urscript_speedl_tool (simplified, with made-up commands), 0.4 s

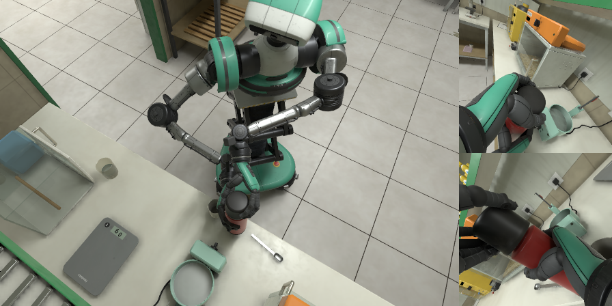R 41 877 247, 66 -1 -75, -75 1 -66, 48, tips 15 10 124, 20 76 125, 5 70 125, -12 75 121, -28 94 107. L 12 775 253, -49 51 -70, -82 0 58, 55, tips 14 -12 124, 21 -79 125, 3 -85 125, -13 -88 122, -28 -89 109. Camera 1022, 0 87 49, 100 0 0

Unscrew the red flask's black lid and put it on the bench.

right: speedl(in_tool([0.000, 0.000, 0.000, -0.02, 0.00, 0.01]), a=5)
right: rq_move(168)
right: set_thumb([0.000, 0.000, 0.000])
right: set_index([0.000, 0.000, 0.000])
right: set_middle([0.000, 0.000, 0.000])
right: set_ring([0.000, 0.000, 0.000])
right: set_little([0.000, 0.000, 0.000])
left: speedl(in_tool([0.000, 0.000, 0.000, 0.00, 0.00, 0.00]), a=5)
left: rq_move(149)
left: set_thumb([0.000, 0.000, 0.000])
left: set_index([0.000, 0.000, 0.000])
left: set_middle([0.000, 0.000, 0.000])
left: set_ring([0.000, 0.000, 0.000])
left: set_little([0.000, 0.000, 0.000])
